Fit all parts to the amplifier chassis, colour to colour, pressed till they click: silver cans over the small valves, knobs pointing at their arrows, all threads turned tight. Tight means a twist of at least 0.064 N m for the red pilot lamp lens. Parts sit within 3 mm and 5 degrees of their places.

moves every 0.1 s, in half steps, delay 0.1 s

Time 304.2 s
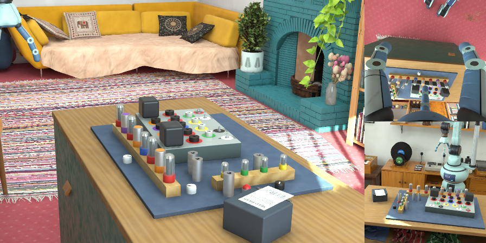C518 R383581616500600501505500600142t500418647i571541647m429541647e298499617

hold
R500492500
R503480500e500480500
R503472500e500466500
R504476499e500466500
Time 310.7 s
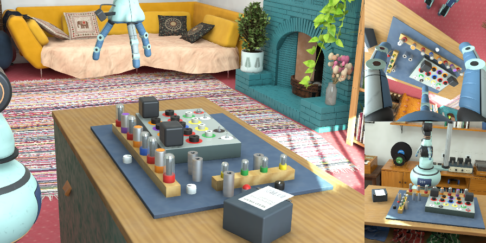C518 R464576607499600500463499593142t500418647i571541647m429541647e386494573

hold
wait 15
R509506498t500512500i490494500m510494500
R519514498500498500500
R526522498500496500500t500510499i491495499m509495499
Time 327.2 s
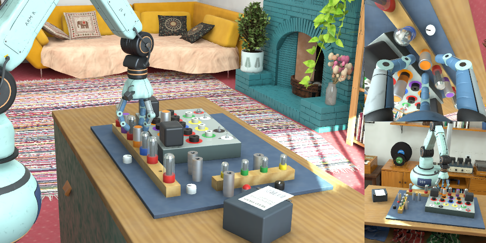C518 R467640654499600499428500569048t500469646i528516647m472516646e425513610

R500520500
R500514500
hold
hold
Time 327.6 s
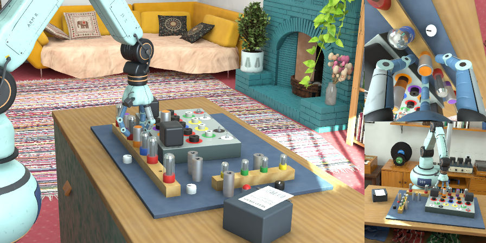C518 R467644654500600500428500569048t500469646i528516647m472516646e427516612

hold
Rt500504500i496497500m503498500
hold
Rt500504500i496498500m503498500
Rt500504500i495498500m503498500
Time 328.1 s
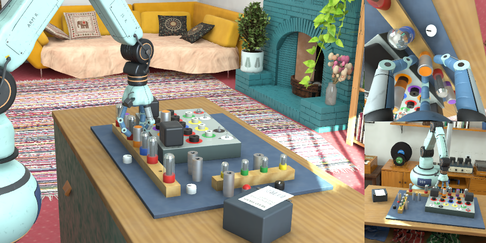C518 R467644654500600500428500569041t500472646i525514647m475515646e427516612

Rt500504500i495498500m503498500
Rt500504500i496497500m503498500
Rt500504500i496497500m504498500
Rt500504500i496497500
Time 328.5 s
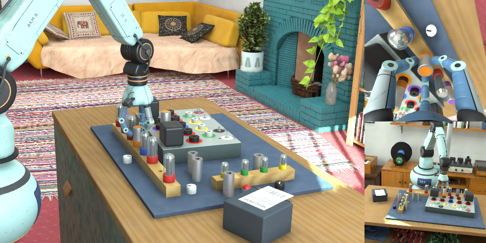C518 R467644654500600500428500569033t500476646i520512647m477513646e427516612

Rt500504500i498499500m503498500
Rt500499500i500500499m504498500
Rt500506497i491495496m507496497
Rt500517492i477486487m520488489
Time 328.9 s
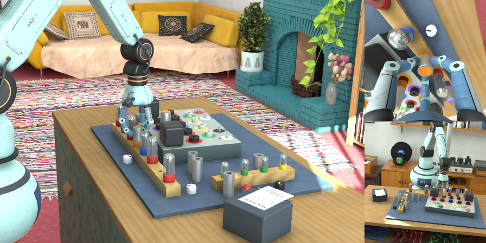C518 R467644654500600500428500569028t500478647i519511647m480511647e427516612

Rt500523488i471483481m526485483
Ri473484482
R499490498
R499472498
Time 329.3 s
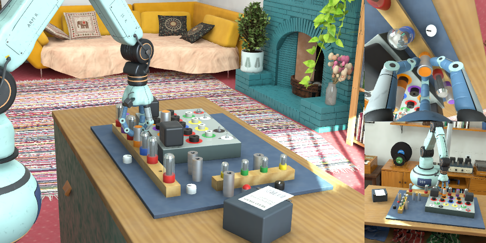C518 R467643654500600500428500569024t500480646i516510646m482510646e427516612

R501448504
R502426513500504500500
R508424531499508498500t500523488i473482481m527485482
R515436556500510500500t500526486i469480477m530483479
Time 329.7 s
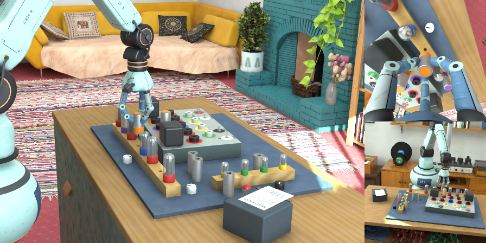C518 R468631656500600500429500571024t500480646i516510646m482510646e422512608

R521458579500510500500t500528483i467479473m533481475
R526482588500510500500t500529482i465478471m534480473
R527498592502510499500
R525508594502510499500
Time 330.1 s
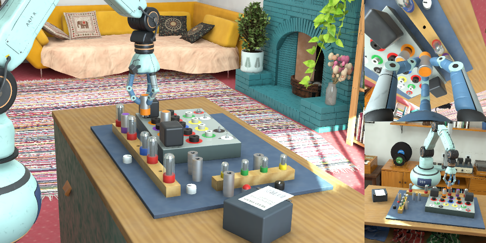C518 R473623673500600499435501576024t500480646i516510646m482511645e423515614

R525512591502510499500
R525514586502508499500
R520516570502506499500
R512518543
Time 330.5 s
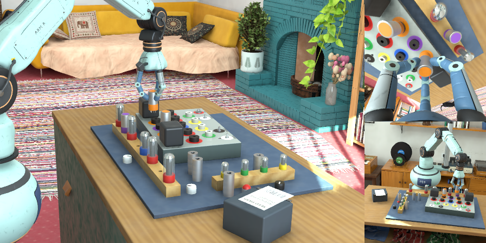C518 R478626692500600499440501580024t500480645i516510646m482511645e428528627

R507518520
R502514506
R500508500t500527484i468479474m532482476
R500504500t500521489i474482482m525485484
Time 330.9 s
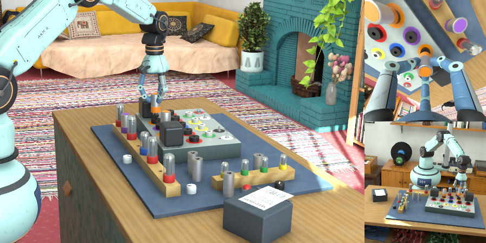C518 R479630696501600500440501580024t500480645i516510646m482511645e430534631

Ri475482482
hold
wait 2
R500502500501500502500
R501506502501500504500
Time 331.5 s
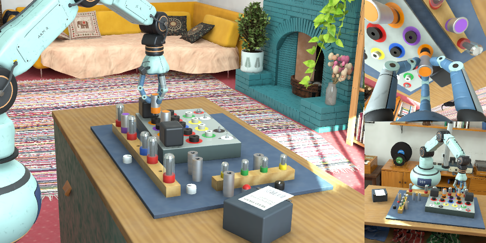C518 R479630696501600500440501580024t500480646i517510646m482511645e430534631

R504510502
R503510500
R500510500
R500510500
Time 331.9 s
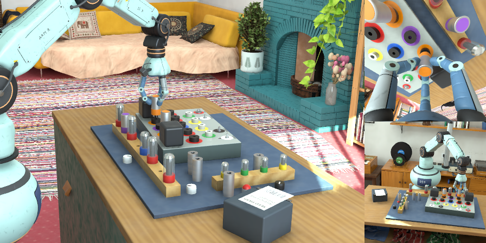C518 R479632697499600500440499580024t500480646i517510646m482511645e431535632

R500510500
R500510500
R500512500
R500516500498500501500t500524487i471480479m528483481
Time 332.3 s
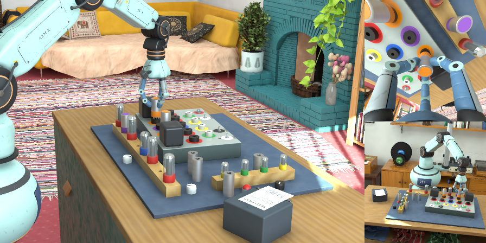C518 R479633697499600500440499580024t500480646i517510646m482511645e431536632

R500518500t500527485i468479475m531481477
R501518502t500529482i466477471m534480473
R500522500
R498524501m533480474
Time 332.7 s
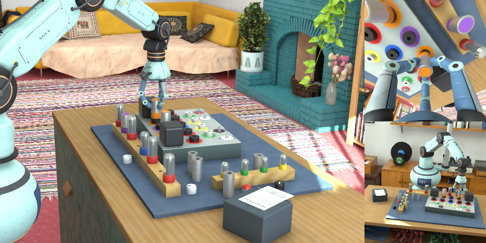C518 R479635697499600500440499580024t500480646i517509646m482511645e432537633

R500528503i464480471
R501500502
hold
hold
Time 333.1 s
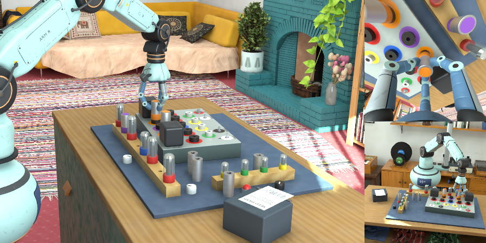C518 R479636697498600500440499580024t500480645i516510646m482511645e432538633

hold
hold
hold
R500492500
R500488500
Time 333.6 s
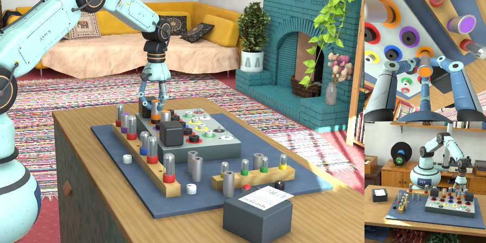C518 R479636697498600499440499580024t500480645i516510646m482510645e432537633

hold
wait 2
R499498498
R499500498
Rt500529483i465478471m534481473
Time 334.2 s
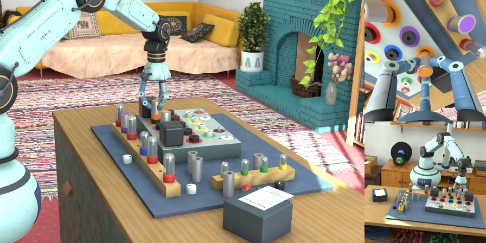C518 R479636697498600500440499580024t500480645i516510646m482510645e432537633

hold
R500500500
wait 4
R500498500t500515493i480488488m519489489
R500492500t500499500i499500500m501500500
R500490500t500498500i502501500m498501500
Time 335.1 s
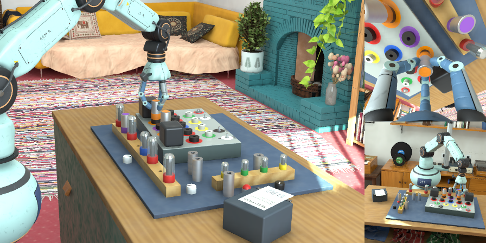C518 R479635697498600500440499580025t500480646i517510646m482511645e432537633

Rt500497500i503502500m497502500
Rt500493500i508504500m494503500
Rt500492500i508504500m493504500
Rt500495501i506503500m496502501
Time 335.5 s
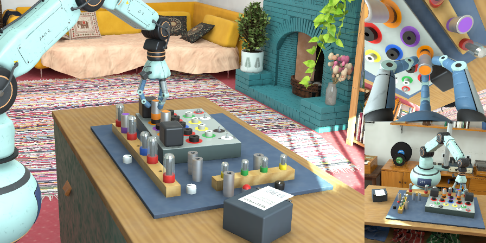C518 R479634697498600500440499580033t500475646i521512646m478513646e432537632

hold
hold
hold
R500488500t500499500
R500468500
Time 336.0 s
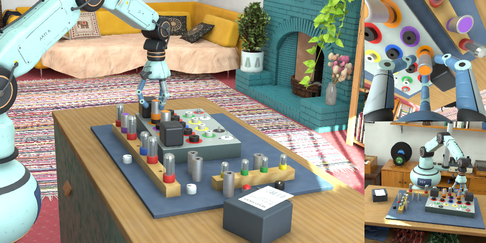C518 R479634697498600500440499580044t500470647i526515646m474515647e432537632

R496456491
R490458473500498500500
R482466449500496500500
R471482424500494500500
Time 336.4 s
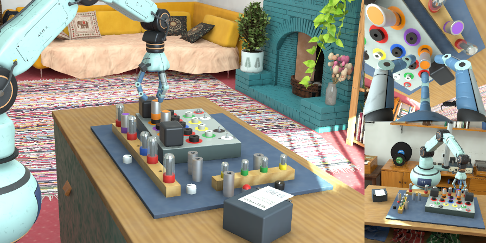C518 R478626694499600500440499580045t500469647i526515646m474515647e430531629

R463494408500492500500
R463502403500490500500
R463506403499490498500
R463510403497490500500
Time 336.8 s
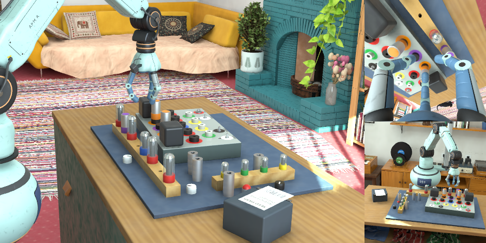C518 R472624678499600501436499577045t500469647i526515646m474515647e424517616

R464514405498490501500
R463522403498490501500
R466532411500490500500
R469546418500490500500
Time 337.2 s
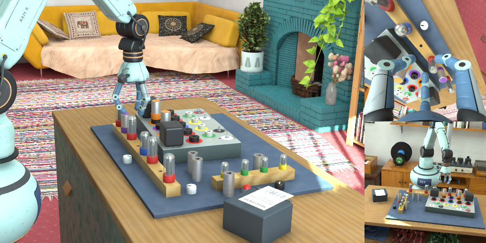C518 R463627654500600501430499571045t500469647i526515646m474515647e418508605

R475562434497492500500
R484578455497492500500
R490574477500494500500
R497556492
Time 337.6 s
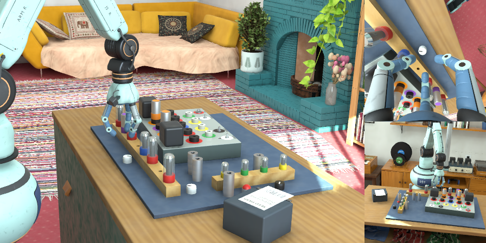C518 R458641639500600500425500566045t500469647i526515646m474515647e420508603

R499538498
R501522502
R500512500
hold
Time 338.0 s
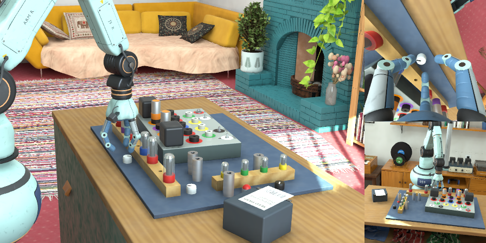C518 R457650638500600501424500565045t500469647i526515646m474515647e425512606

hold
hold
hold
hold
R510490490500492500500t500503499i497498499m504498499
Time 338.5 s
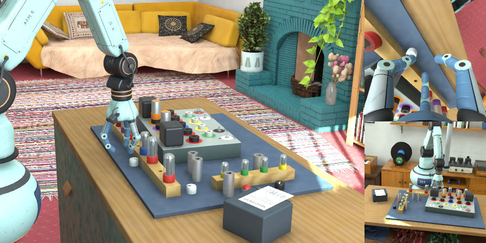C518 R457651638500600501424500565045t500469647i526515646m474515647e425512607

R522484479498484501500t500509497i489494496m511494496
R525490474498484501500t500504499i496498499m505497499
R522504476499488498500t500509497i490494496m511494495
R515510486t500497502i504502502m495503502
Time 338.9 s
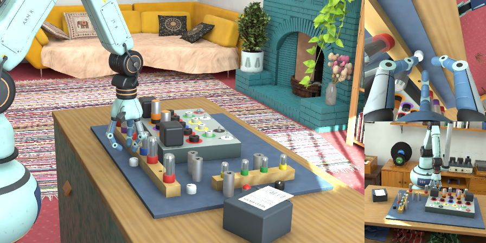C518 R461649634500600500418500558030t500475645i520512644m481511645e425511604

R506510495
R500506500
hold
Rt500499500
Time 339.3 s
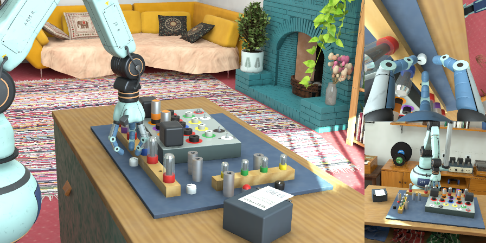C518 R463650633501600500417500556038t500473647i523513646m477513646e427512604

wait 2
R500504500
R499508498501500502500
R499510498
R500510500
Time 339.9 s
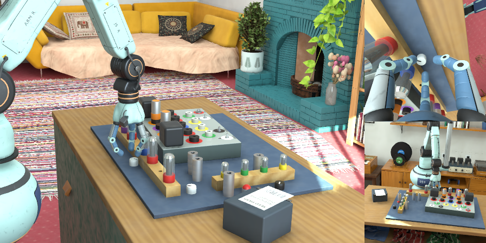C518 R462651633500600500417500556039t500472647i523514646m476514646e428513604

R500510500
R500508500
R500508500
R500508500
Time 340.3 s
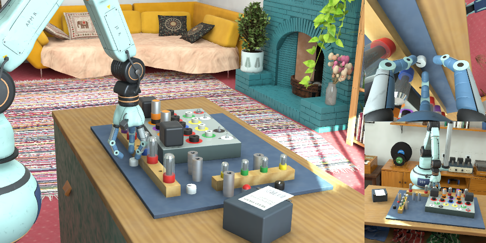C518 R462653632500600500417500556039t500472647i523514646m476514646e429514605

R500508500
R500508500
R500510500
R500510500
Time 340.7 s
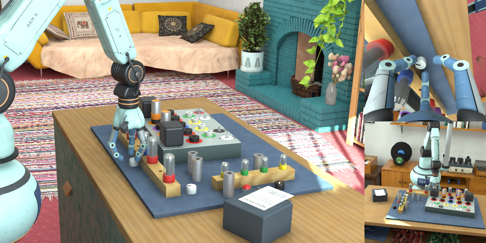C518 R462655632500600500417500556039t500472647i523514646m476514646e430515606

R500508500
R500508500
R500508500
R500508500
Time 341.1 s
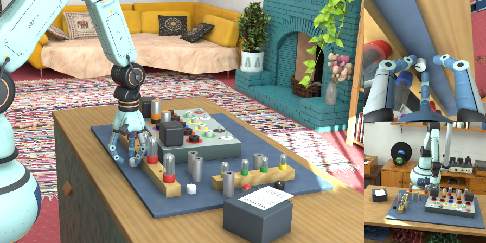C518 R462657632500600500417500556039t500472647i523514646m476514646e431516607

R500508500
R500508500
hold
hold
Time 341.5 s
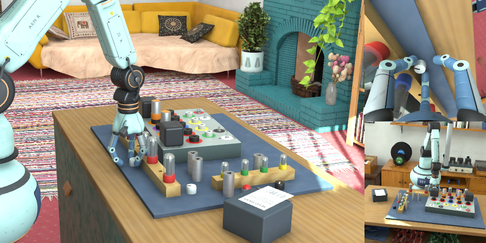C518 R462659632500600500418500557038t500473646i523514646m476514646e432517607

R501500502
Rt500498500
Rt500498500
Rt500497501
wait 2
R503500500t500508500m505497500
Rt500509500
Rt500508500
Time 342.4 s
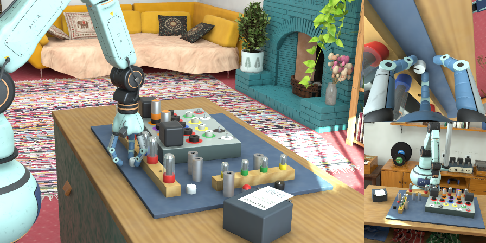C518 R462659632500600500418500557037t500474647i523514646m477513647e432517607

Rm504497500
Rt500504500m506495499
Rm507493499
Rm507492497
Rm508490496
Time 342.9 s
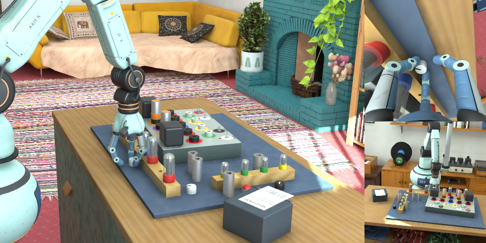C518 R462658632500600500417500557031t500479648i523514646m480513648e432517607

hold
hold
R499498498
R495496496
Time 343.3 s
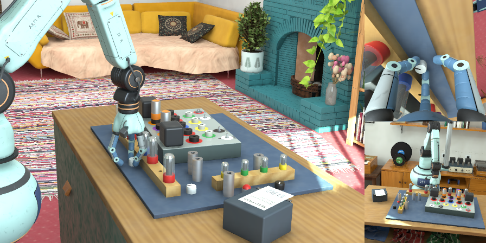C518 R462658632500600500417500556031t500479648i523514646m481512648e432517607

R489494496
R484494495
R481496494
R482498493
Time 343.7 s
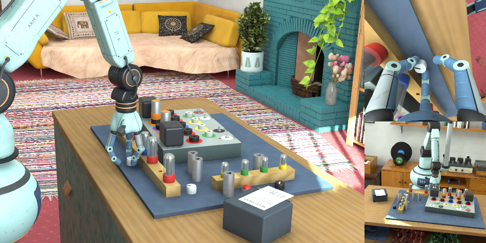C518 R460657631500600500417500557031t500478649i523514646m482511648e430516607

R486500495
R490502497
R493502498
R497502500
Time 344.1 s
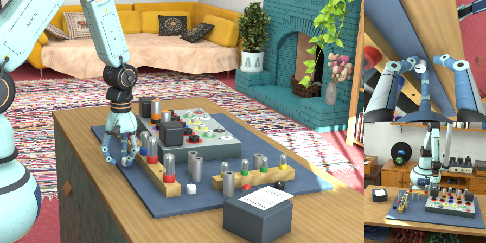C518 R457657630500600500418500557031t500478649i523514646m482511648e429515606

R500502500
hold
hold
hold
R500504500
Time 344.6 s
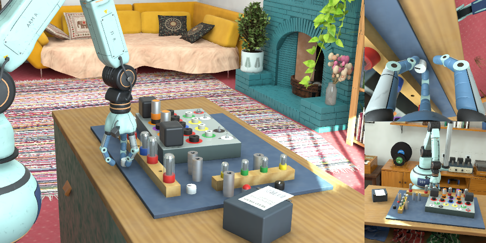C518 R457658630500600500417500556031t500478649i523514646m482511648e429515606

R500510500
R500512500
R500498500
hold
